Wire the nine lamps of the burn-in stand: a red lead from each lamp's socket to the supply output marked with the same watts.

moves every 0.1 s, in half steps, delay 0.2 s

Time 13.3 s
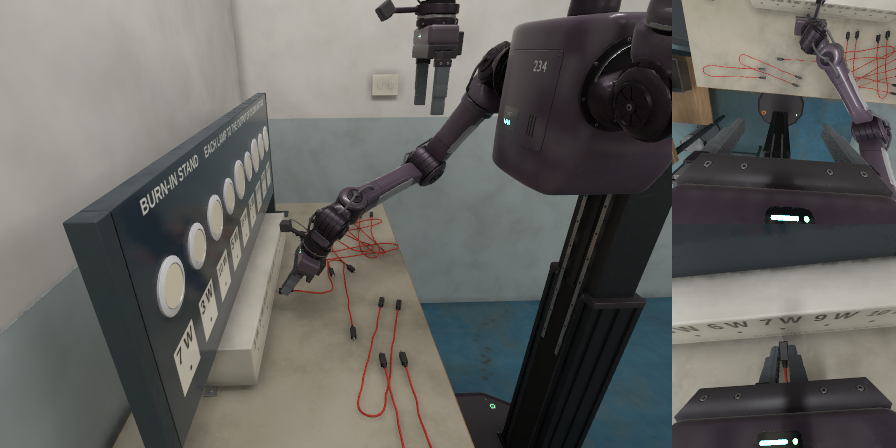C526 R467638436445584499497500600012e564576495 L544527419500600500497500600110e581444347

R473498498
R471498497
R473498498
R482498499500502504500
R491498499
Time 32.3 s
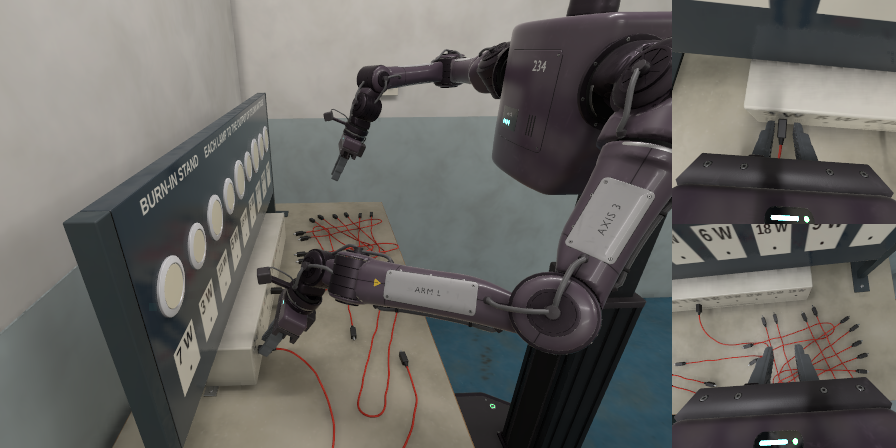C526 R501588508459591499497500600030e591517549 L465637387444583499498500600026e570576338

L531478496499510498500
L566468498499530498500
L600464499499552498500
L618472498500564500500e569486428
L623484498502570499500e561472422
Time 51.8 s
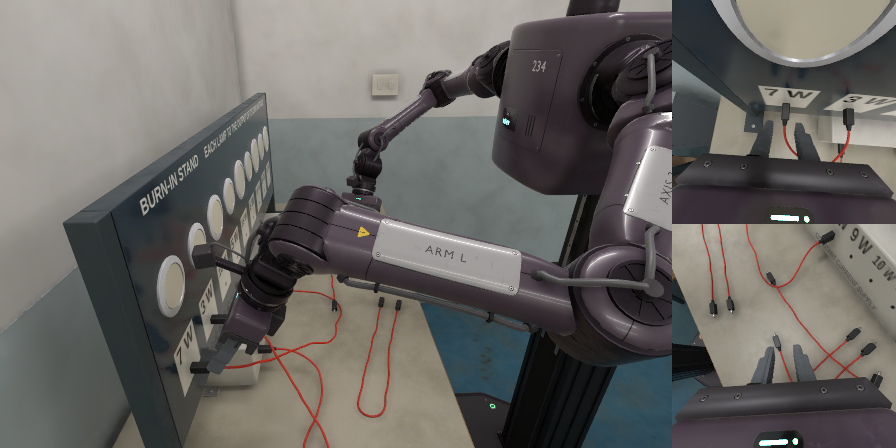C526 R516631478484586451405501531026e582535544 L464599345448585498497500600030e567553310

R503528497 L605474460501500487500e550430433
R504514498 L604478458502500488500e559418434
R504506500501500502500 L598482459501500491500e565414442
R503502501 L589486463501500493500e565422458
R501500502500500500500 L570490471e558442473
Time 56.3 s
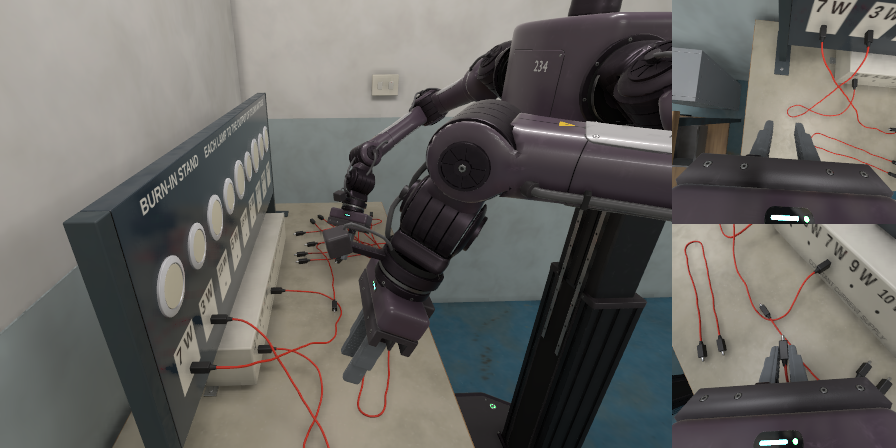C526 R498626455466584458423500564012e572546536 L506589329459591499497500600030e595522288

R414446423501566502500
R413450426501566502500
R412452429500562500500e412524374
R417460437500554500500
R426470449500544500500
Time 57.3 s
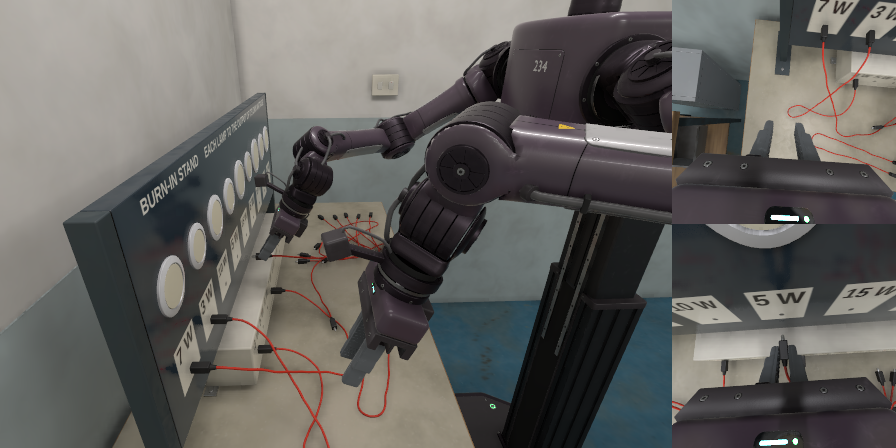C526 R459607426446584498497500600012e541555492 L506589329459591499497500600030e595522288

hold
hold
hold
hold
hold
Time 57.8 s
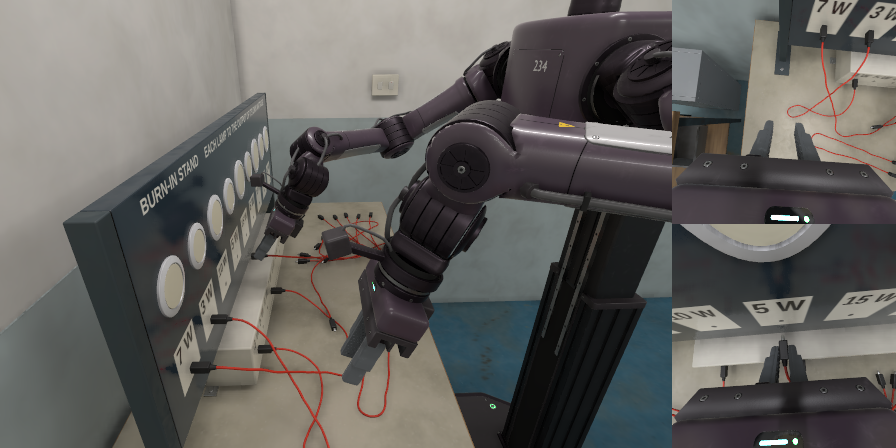C526 R458607426445584499497500600012e541555491 L506589329459591499497500600030e595522288

hold
R502498504
hold
R503498503
R503498503
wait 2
R491498499497500499500
R482498499
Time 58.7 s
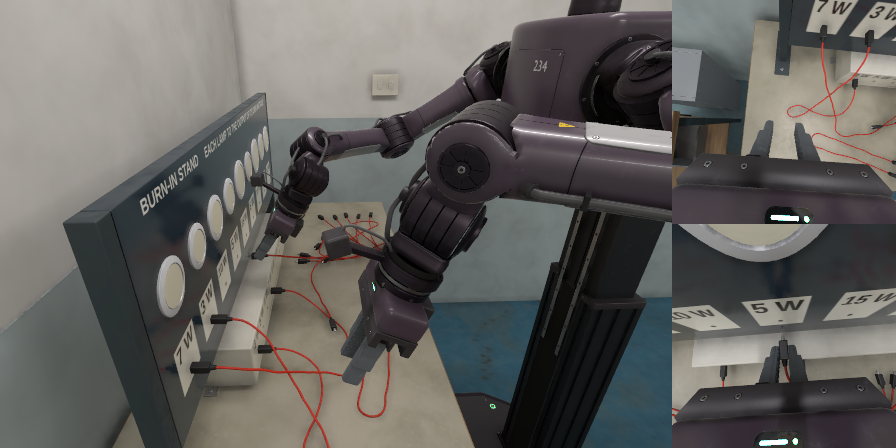C526 R458607426445584499497500600012e541555492 L506589329459591499497500600030e595522288

R478498499
R477498501
R477498501
R477498501
R477498501
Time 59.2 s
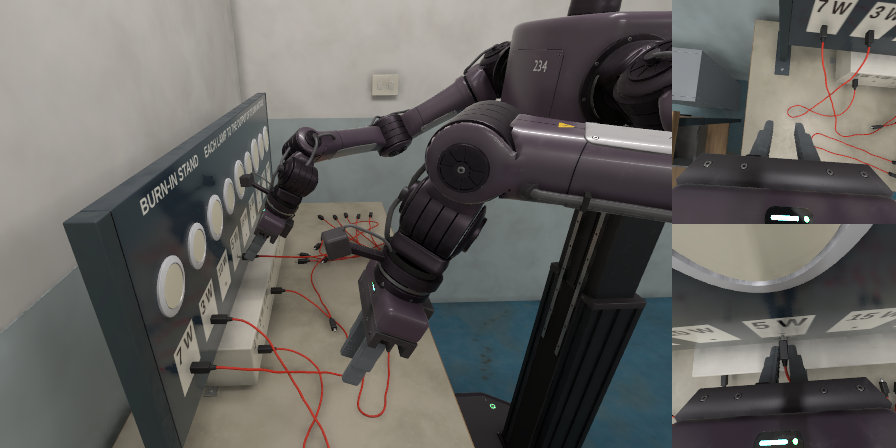C526 R452607425446584498497500600012e539553488 L506589329459591499497500600030e595522288

R472498501
hold
R484498503499502503500
R493498503
R502498504
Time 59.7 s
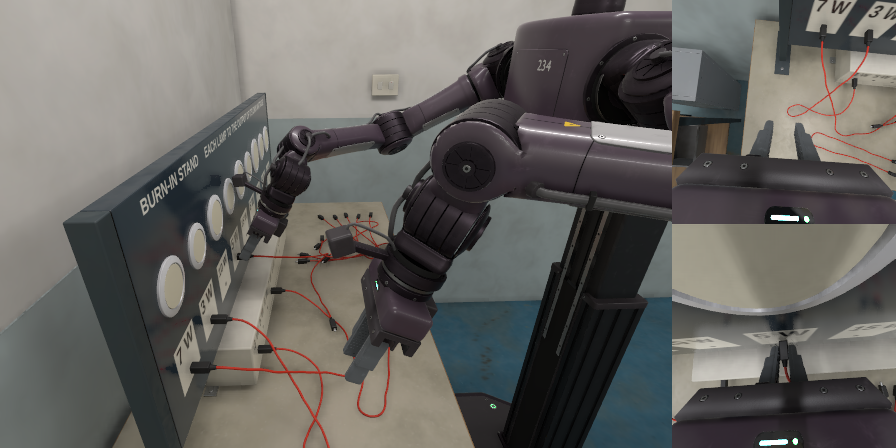C526 R450607425447585499497500600012e538551485 L506589329459591499497500600030e595522288

R503498503
hold
hold
hold
R501498502498500501514
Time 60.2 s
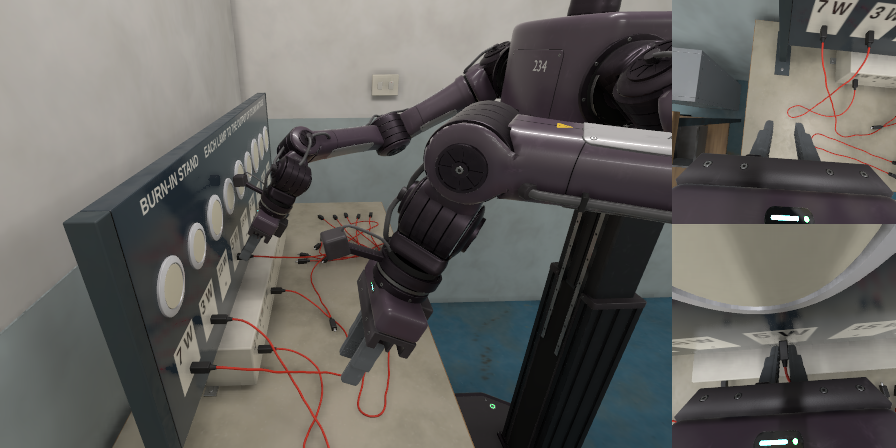C526 R450607425446584498497500600012e538552487 L505589329459591499497500600030e595522288

hold
hold
hold
R501498502501500502500
hold
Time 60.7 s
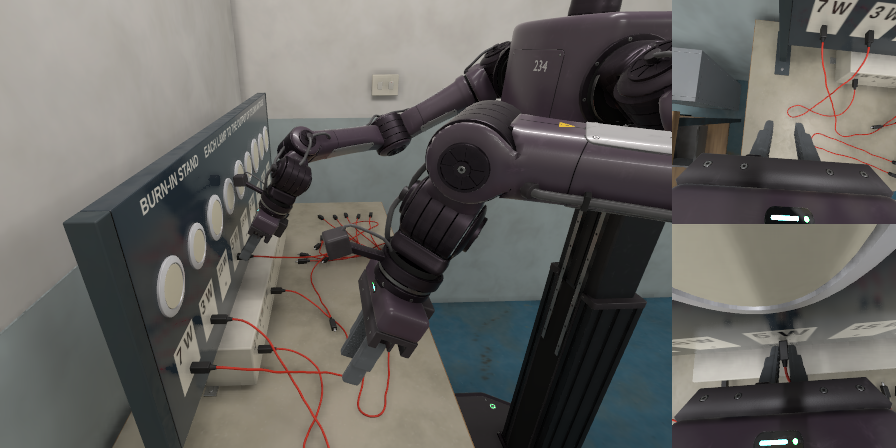C526 R450607425446584498497501600026e538552487 L506589329459591499497500600030e595522288

R508496503e496494500
R523488503500496500500e499496509
R540478503499490498500
R571476503499472498500
R594484502500454500500
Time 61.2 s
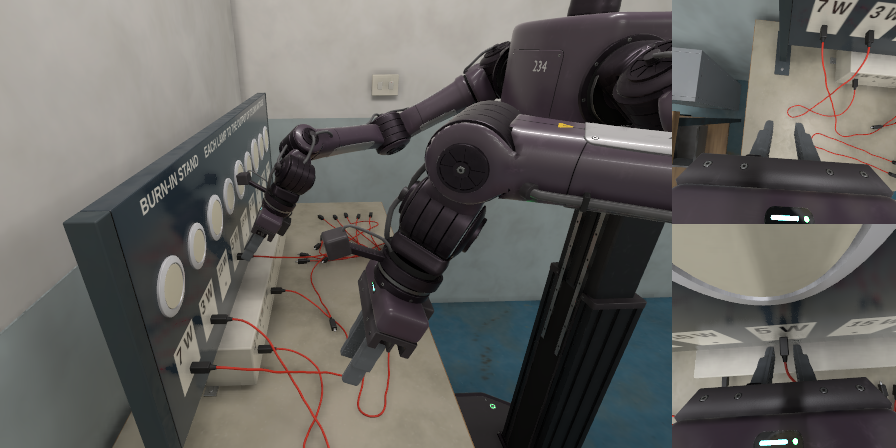C526 R454605425446584496494500600026e539552490 L505589329459591499497500600030e595522288

R596502501500440500500
R588520498500432500500
R578534495500430500500
R569544493498430501500
R562552492498430501500
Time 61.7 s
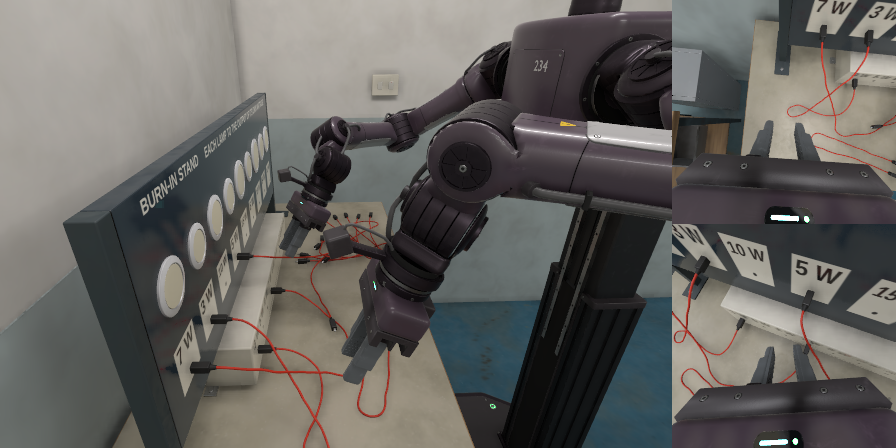C526 R478607425456584469442500581026e550555510 L506589329459591499497500600030e595522288

R557556491498430501500e510494520
R552560494500432500500
R546562496500432500500
R541566494497430499500
R537566495498432501500
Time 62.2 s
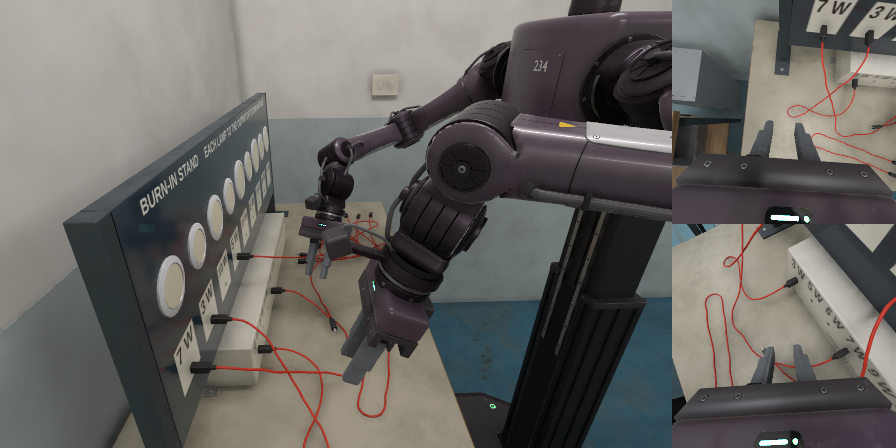C526 R493625422488584447402500522026e552555514 L506589329459591499497500600030e595522288

R526558495500442500500
R518550497500454500500
R511534500500470500500
R505524502501484502500
R503514503501494502500
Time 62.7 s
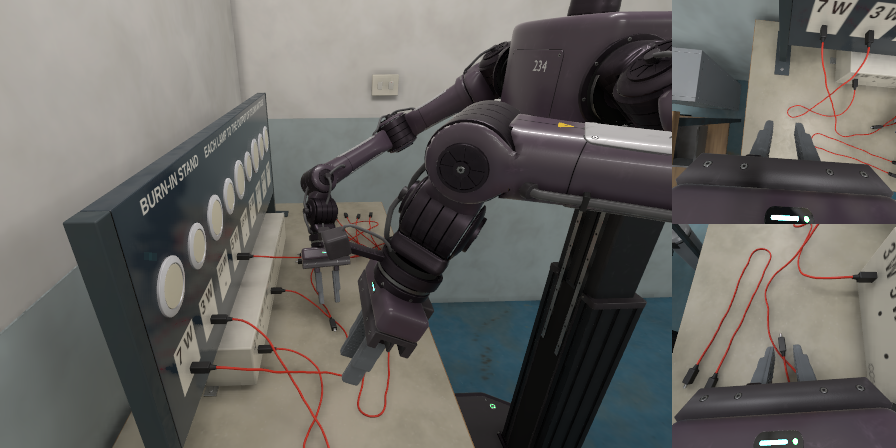C526 R498638421512583446402500480026e545554502 L505589329459591499497500600030e595522288

R503506503500498500500
R503502503
hold
hold
hold
hold
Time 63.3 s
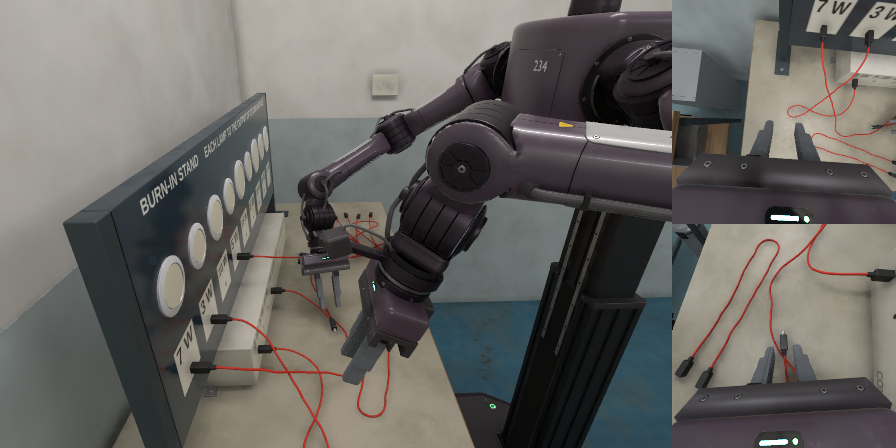C526 R498640421513584447403500477026e544555500 L506589329459591499497500600030e595522288

hold
R503498501
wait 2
R504504494
R505512487500502500500
R506520482
R506526484501502502500
R504524490
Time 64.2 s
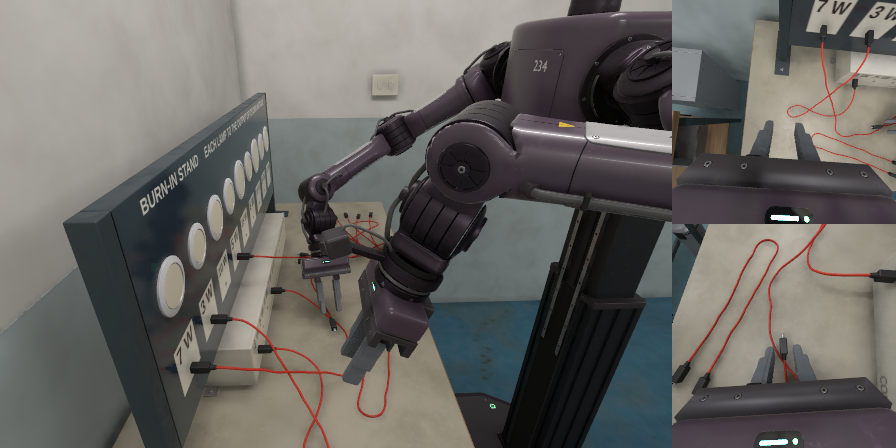C526 R499643418513584447403500477026e544556498 L506589329459591499497500600030e595522288

R503518497
R502512499
hold
R503502501
hold
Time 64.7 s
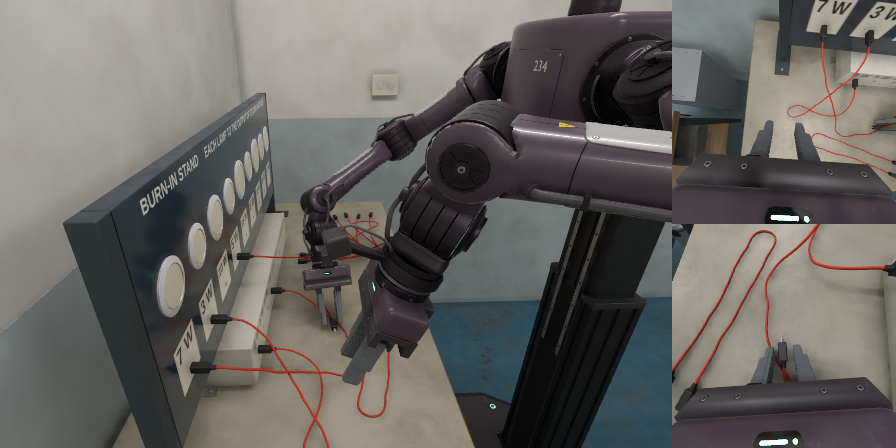C526 R499648416512584447402500478026e544558495 L506589329459591499497500600030e595522288

hold
hold
R503498503500500500474
hold
hold
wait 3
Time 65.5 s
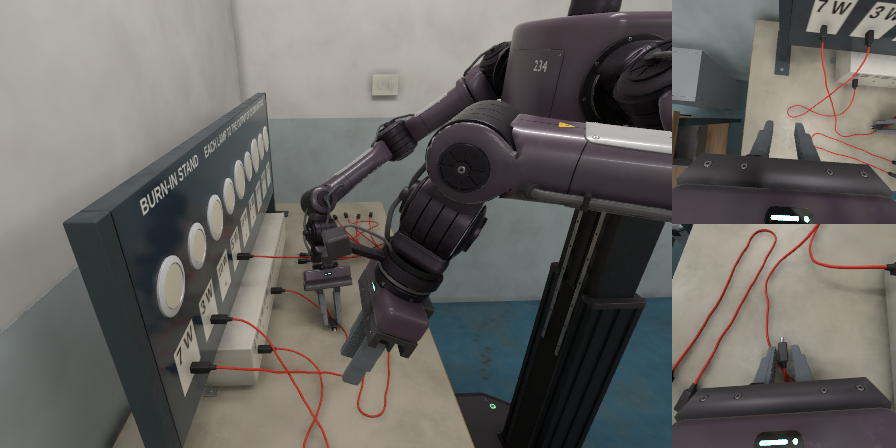C526 R499648416512584447402500478013e544558495 L506589329459591499497500600030e595522288

R501492502500502500500
R500480500500504500500
R498468496500518500500
R495460493500536500500
R490462491498552501500
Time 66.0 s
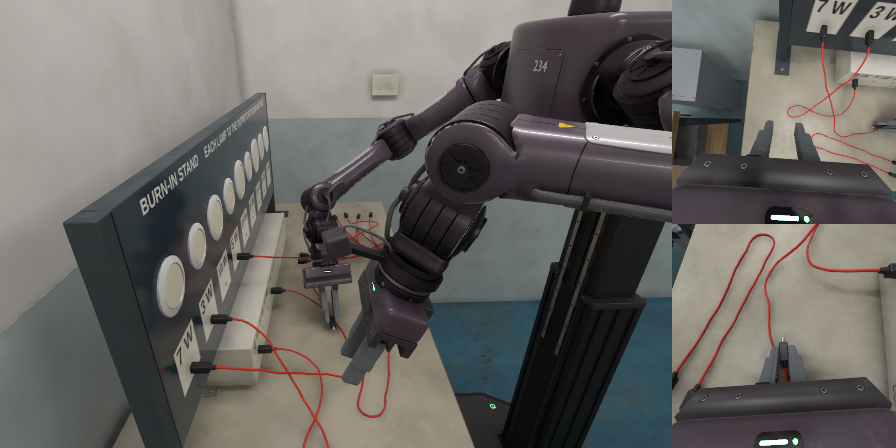C526 R499645415509584446401500484012e546558498 L505589329459591499497500600030e595522288

R482470488498564501500
R478480483500568500500
R473488481500570500500e522522500
R472492479498570501500
R471494482498568501500
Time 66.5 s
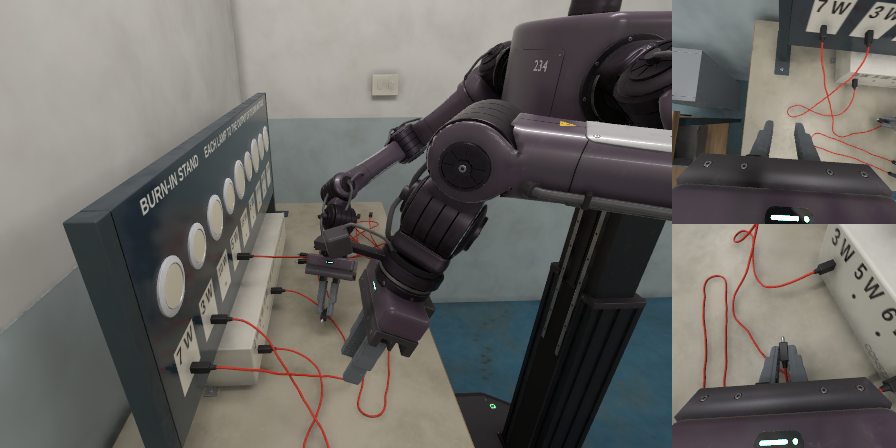C526 R493638411477584451409500542012e554564505 L506589329459591499497500600030e595522288

R469496483500570500500
R468498481500570500500
R466500482501568502500
R463502483501568502500
R463502485500564500500
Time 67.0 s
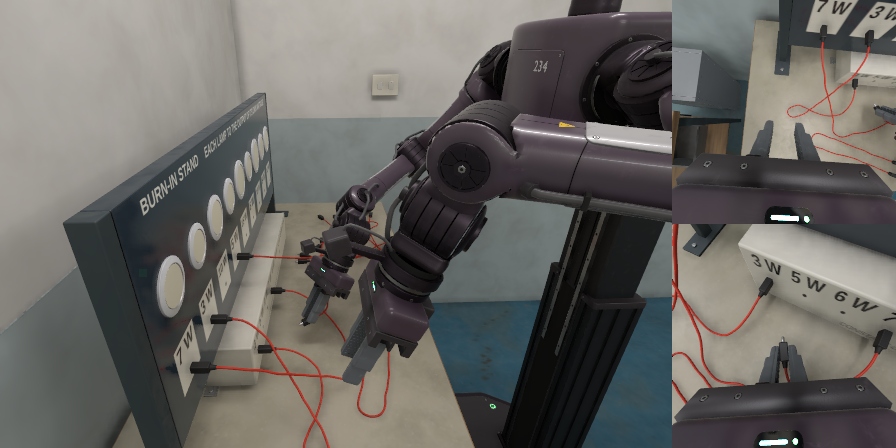C526 R483637406450584478460500592012e557572493 L506589329459591499497500600030e595522288

R468502490500552500500
R472502495501536502500
R478500499501520502500
R485498500500510500500
R492498501
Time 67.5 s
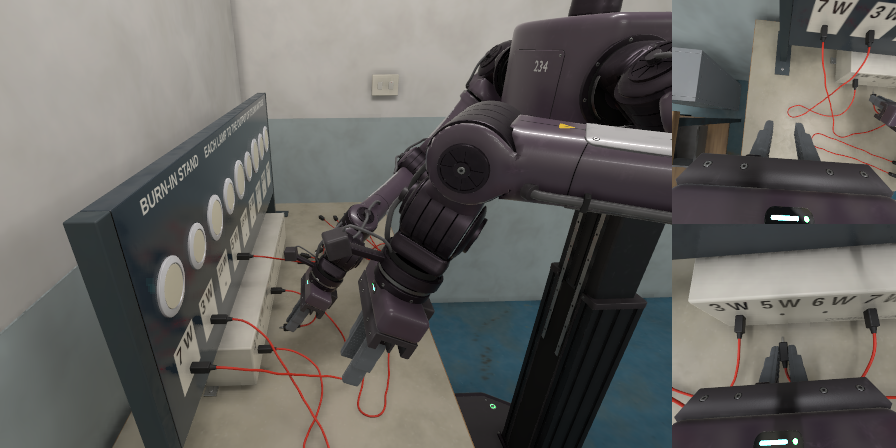C526 R475638403446584497496500600012e555573478 L506589329459591499497500600030e595522288

hold
R501498502
R501498502
hold
hold
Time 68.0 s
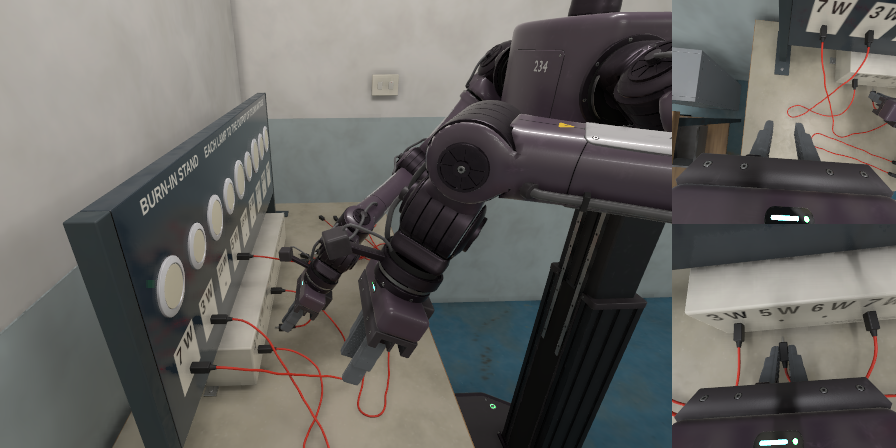C526 R474638403446584498497500600012e555572476 L506589329459591499497500600030e595522288

hold
hold
hold
hold
R490494502501500502500
R478492500
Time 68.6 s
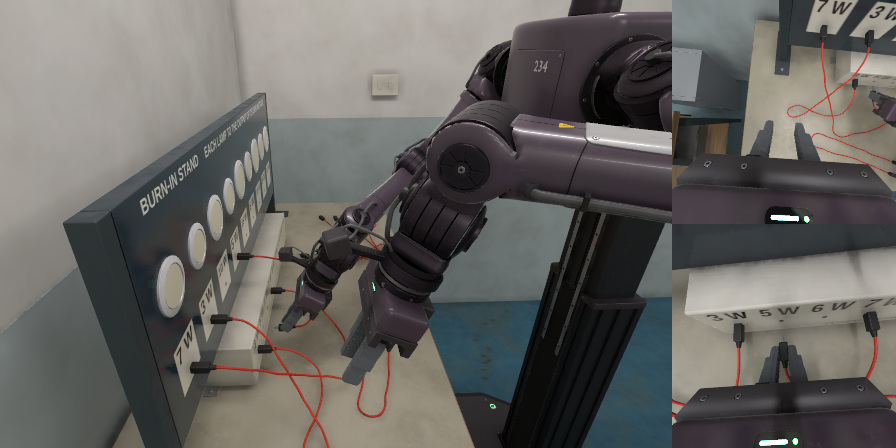C526 R474638403446584498497500600012e555572476 L506589329459591499497500600030e595522288

R476494499
R478498499
R477496501e483484479
R477496501
R476498499
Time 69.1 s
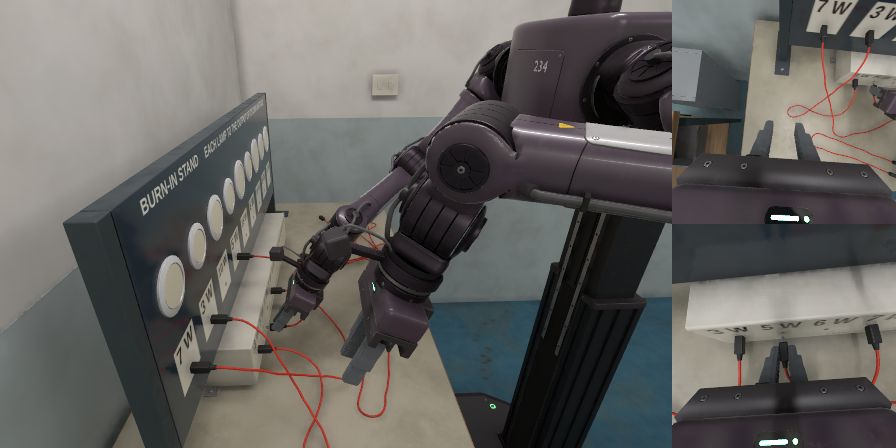C526 R467638403445584499497500600012e551570473 L505589329459591499497500600030e595522288

R474498500
R474498500
R485496500
R492496501
R501496502
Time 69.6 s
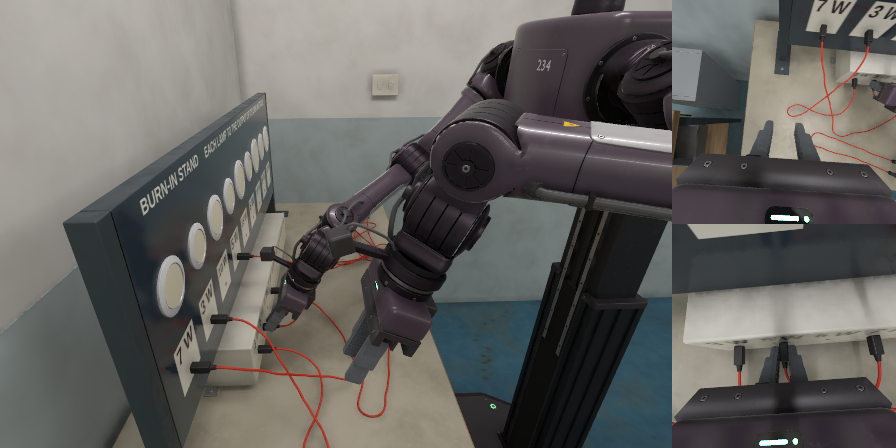C526 R465638403447585499497499600012e550568470 L506589329459591499497500600030e594522288

R503496501
R503496501
R503496501
hold
R503496501500500500514
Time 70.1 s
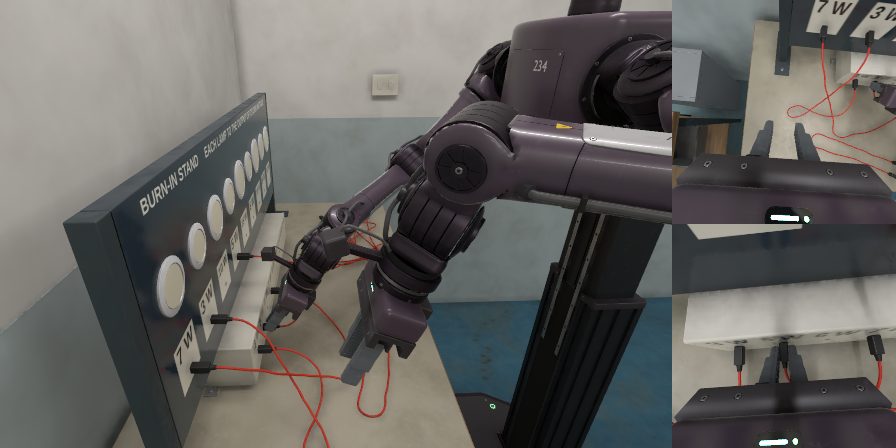C526 R465638403446584499497500600012e551569471 L505589329459591499497500600030e595522288

hold
hold
hold
hold
hold
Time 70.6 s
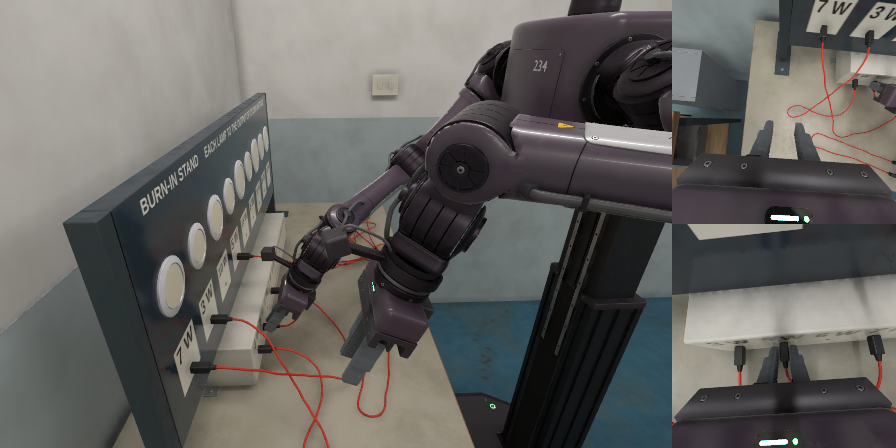C526 R465637402446584499497500600026e551569471 L505589329459591499497500600030e595522288

R506496504
R520482507
R539462510
R558440530500502500500
R568426554
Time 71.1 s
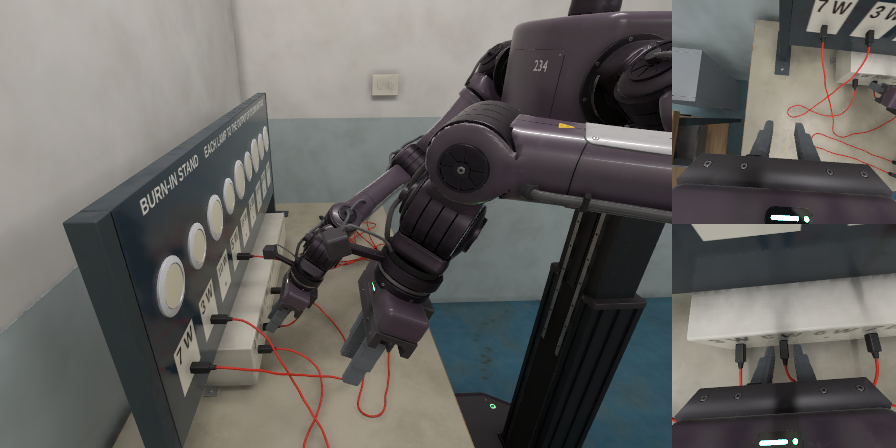C526 R468635403446584499497500600026e553571476 L505589329459591499497500600030e595522288

R559436584500502500500
R541456609500504500500
R524478624e558512576
R513494629500504500500
R505508630
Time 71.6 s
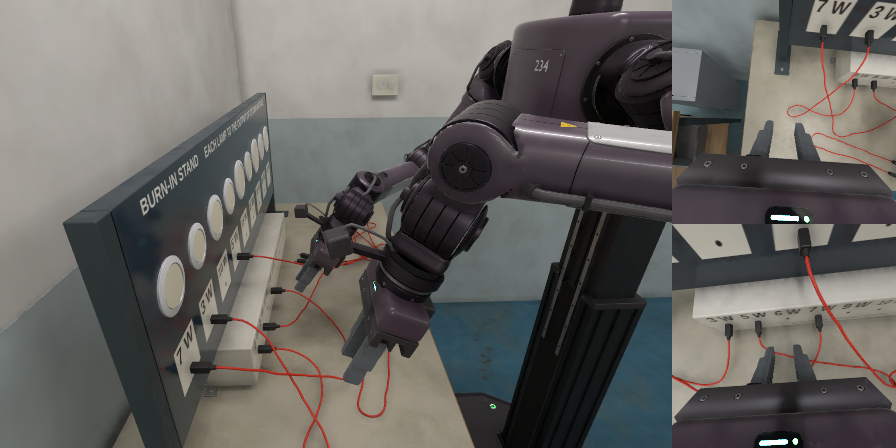C526 R482619423445584499499500600026e568577497 L506589329459591499497500600030e595522288

R500516628
R496524625502502499500e537480563
R494532624500504500500
R488538622
R489544618500502500500
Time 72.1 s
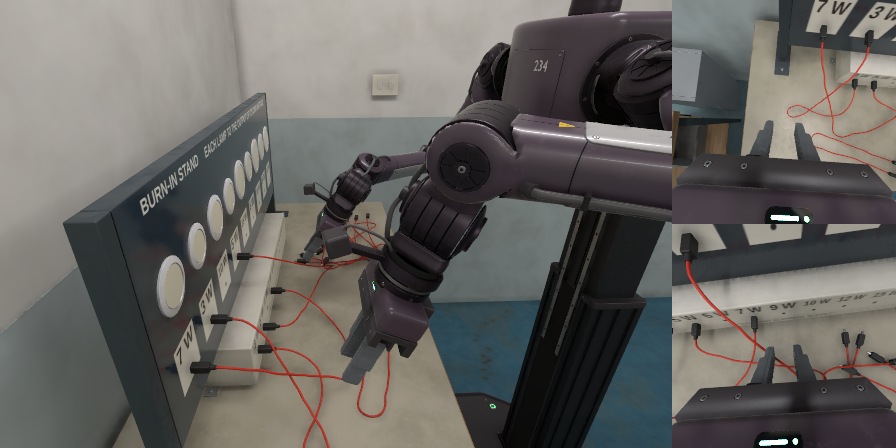C526 R482624461445584501502500600026e581573515 L506589329459591499497500600030e595522288

R488548600
R488548581501502502500
R496542552
R500530526500502500500
R500518511
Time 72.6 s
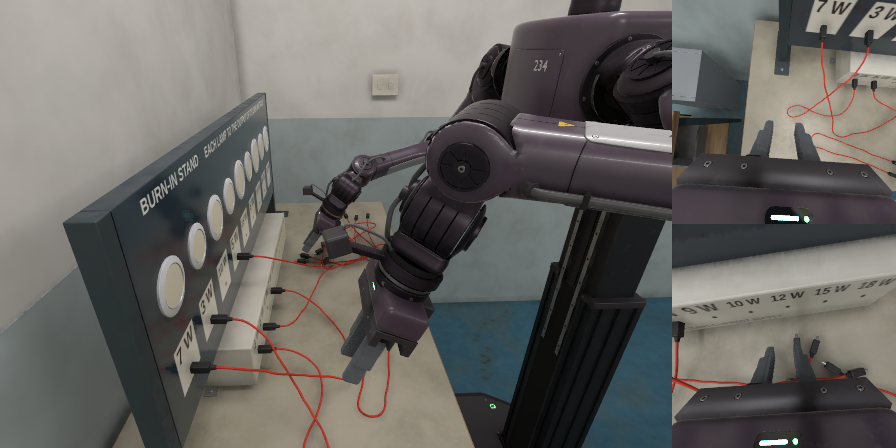C526 R479636485445584502503500600026e586568524 L506589329459591499497500600030e595522288

R501510502
hold
hold
hold
hold
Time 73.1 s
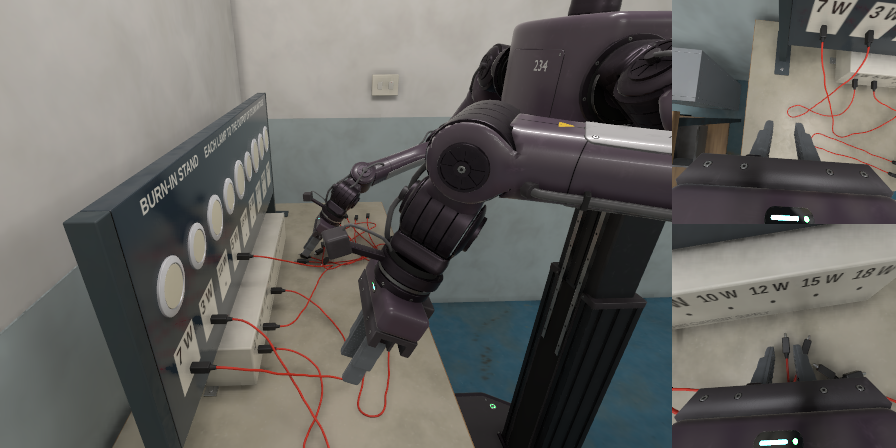C526 R479640487445584502504500600026e586568523 L506589329459591499497500600030e595522288

hold
R502500499
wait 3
R503484501500504500500
R503470503500510500500
R505464511500524500500e497502499
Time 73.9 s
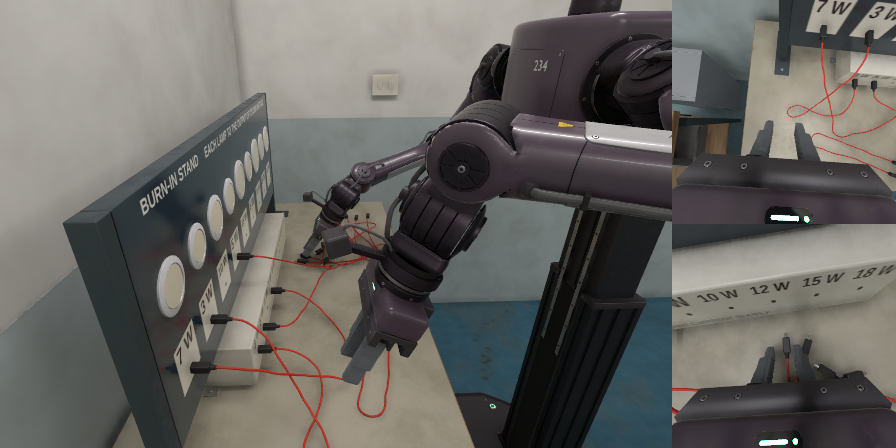C526 R479638487445584503506500600026e586568523 L506589329459591499497500600030e595522288

R510464518500542500500
R515470531500558500500
R521480539500566500500
R522492543502568499500
R524498546502570499500
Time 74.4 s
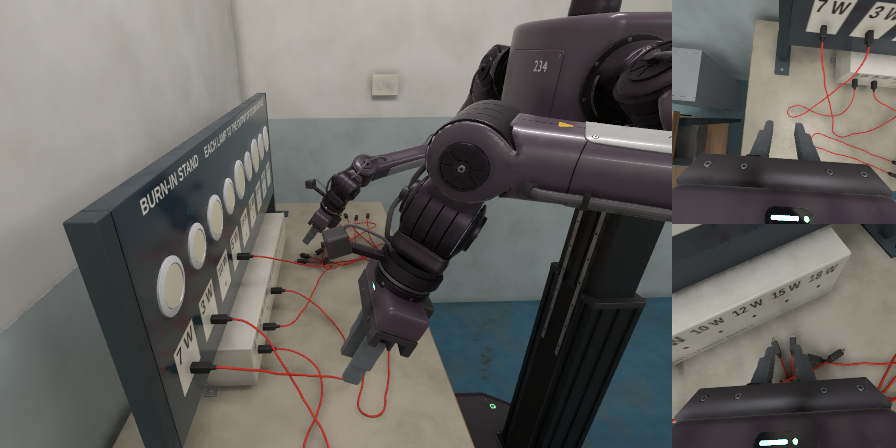C526 R482631493451584525546500589026e587572520 L506589329459591499497500600030e595522288

R525504548500570500500
R524508546501570502500
R523516545501568502500
R521520541500566500500
R516522532500558500500
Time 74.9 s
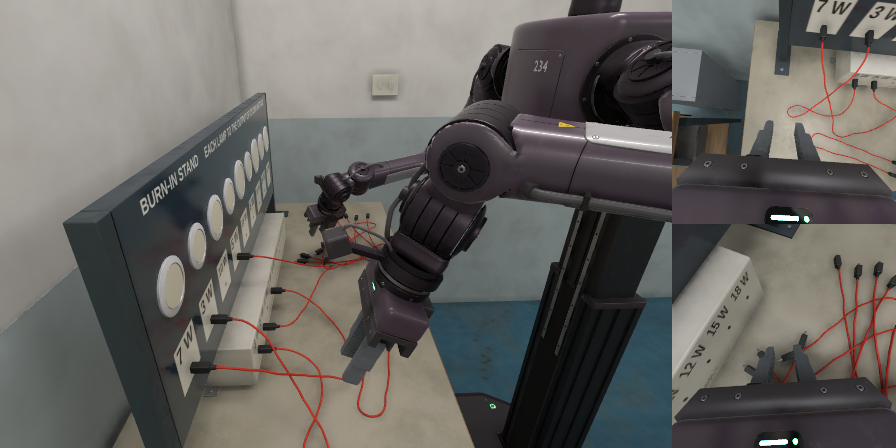C526 R488633505477584550591500541026e584576512 L506589329459591499497500600030e595522288

R511524521500544500500
R507522512500528500500
R505518507500514500500
R503512503500506500500
R503506501
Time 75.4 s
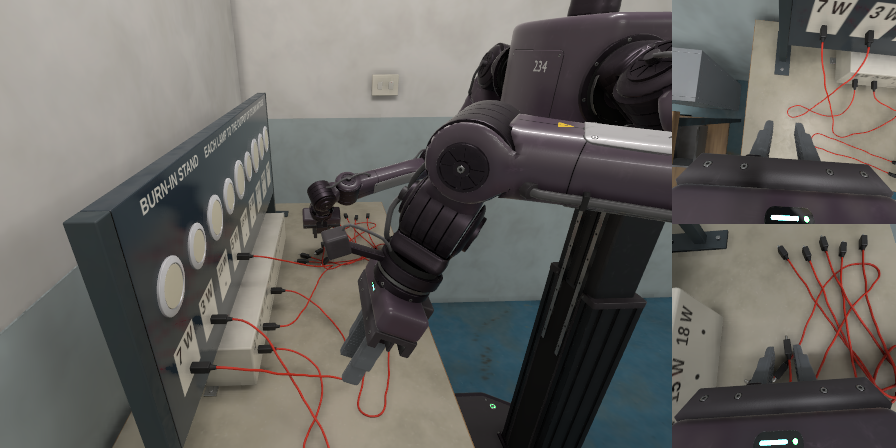C526 R490639511497584554600500506026e578577507 L505589329459591499497500600030e595522288

hold
hold
hold
R504506505496498500500
R506514510491496499500
R508522510489496500500
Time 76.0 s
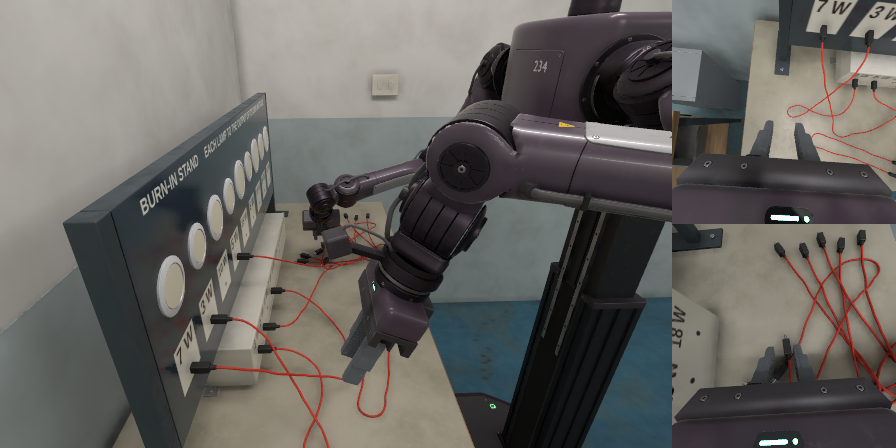C526 R490640511497584554600500505026e578578506 L506589329459591499497500600030e595522288

R508526508491496499500
R505524507494496500500
R503518503
R503512501
R501506502
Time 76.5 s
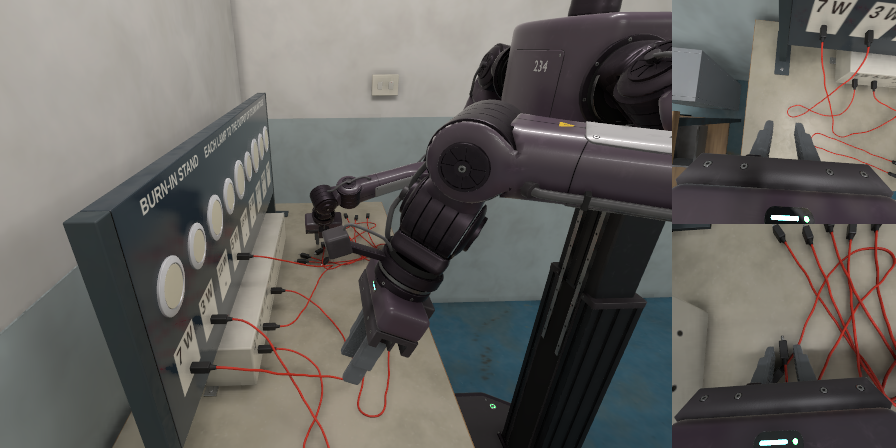C526 R491647513496588547600500509026e581579505 L506589329459591499497500600030e595522288

hold
hold
hold
hold
R503498501500500500474
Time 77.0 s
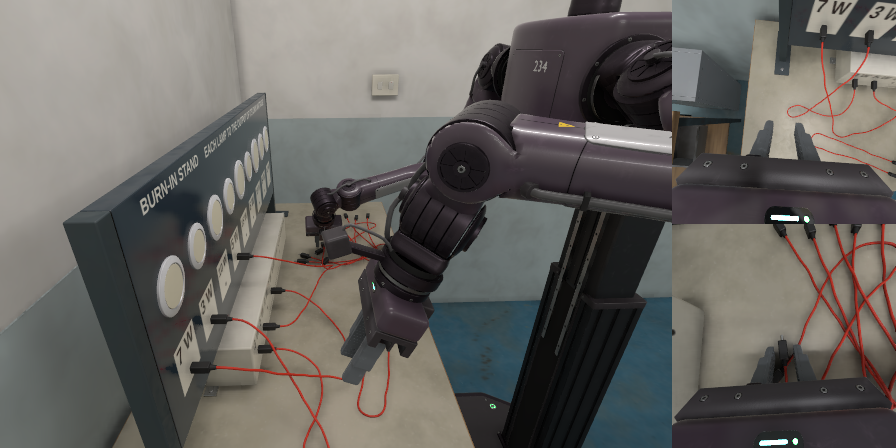C526 R491648513495588547600500509026e581579505 L506589329459591499497500600030e595522288

hold
R503500501
hold
hold
hold
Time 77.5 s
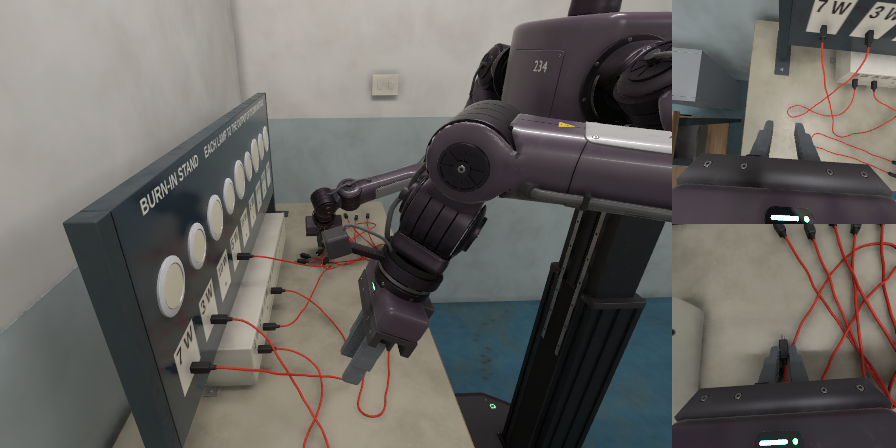C526 R491648513496588547600500509012e581579505 L506589329459591499497500600030e595522288

R502488499500498500500
R499472498500496500500
R493450483500486500500
R484430457500468500500
R474422428500448500500
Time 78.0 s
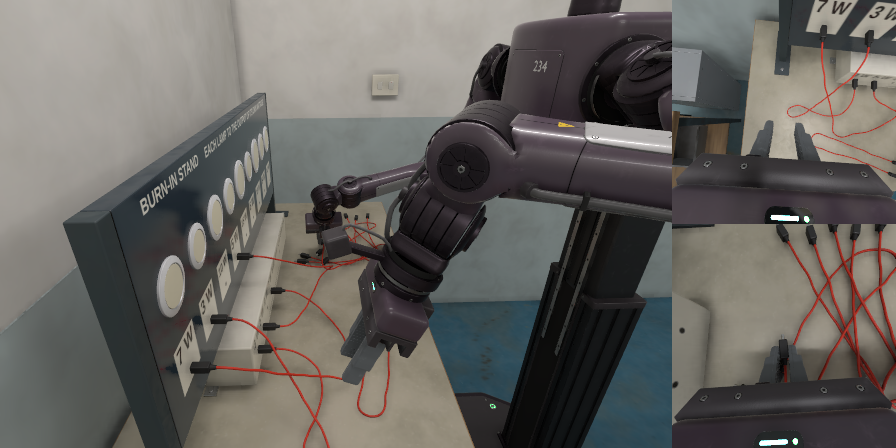C526 R490640510491588547598500518012e582579505 L505589329459591499497500600030e595522288

R467426412500436500500
R464434404500432500500
R459442402500430500500
R456446401500428500500
R456448401499428498500e468506459
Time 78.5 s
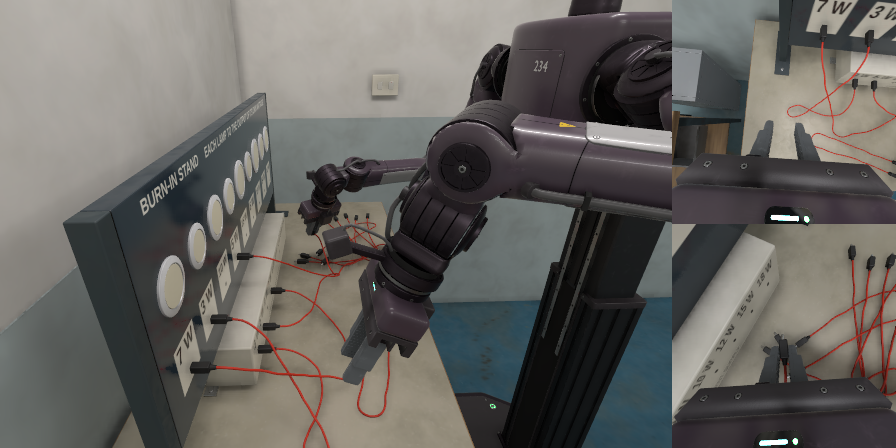C526 R481623487468588536574500567012e581580504 L506589329459591499497500600030e595522288

R455450402499428498500
R449454404500430500500
R448460411498436501500
R447466427497446499500
R455478450499462498500
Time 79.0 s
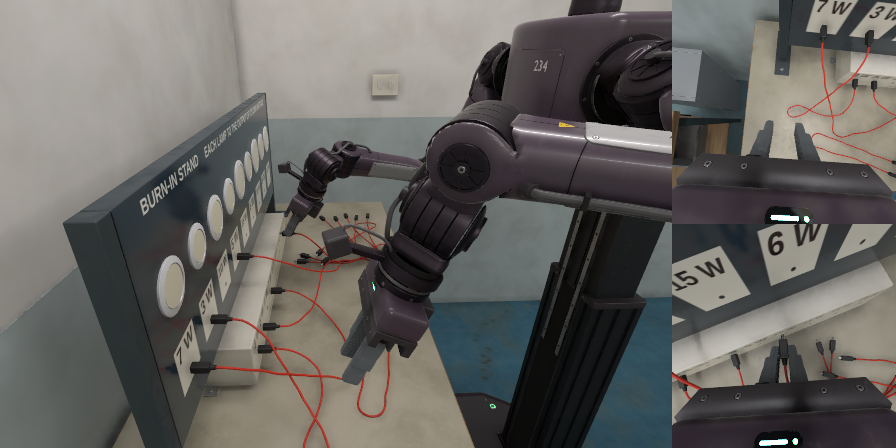C526 R467610460453588508516499599012e571580490 L506589329459591499497500600030e595522288

R465488473500480500500
R477494492
R489496500499498503500
R496498502
hold
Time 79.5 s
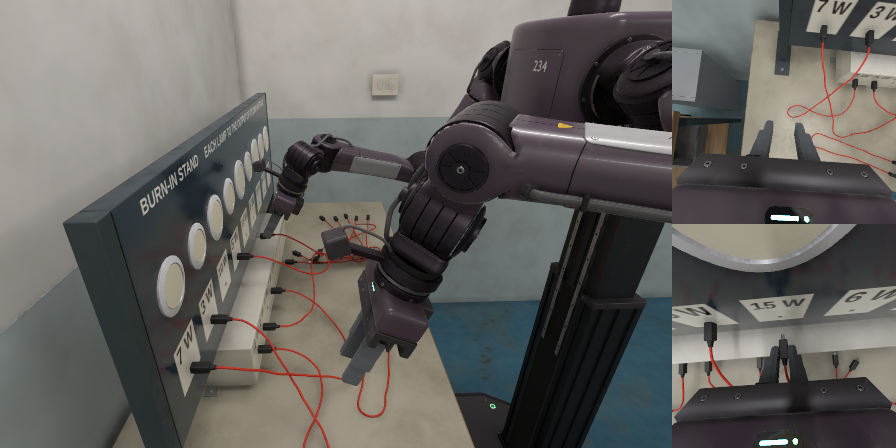C526 R458608452453588499497499600012e562577485 L505589329459591499497500600030e595522288

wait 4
R502498504
hold
hold
R503498503
hold
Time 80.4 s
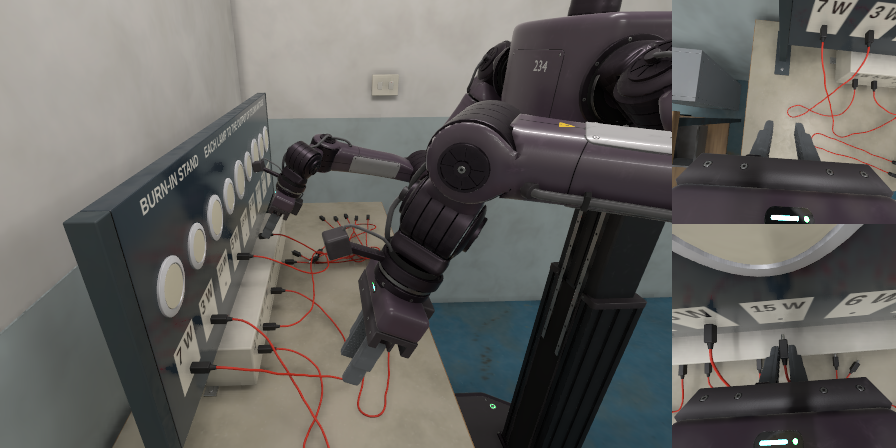C526 R458607453453588499497499600012e562577485 L506589329459591499497500600030e595522288

hold
R501494502498502512500
R497492499497502523500
R494494500499500518500
R487496501
R480498500
R478500499
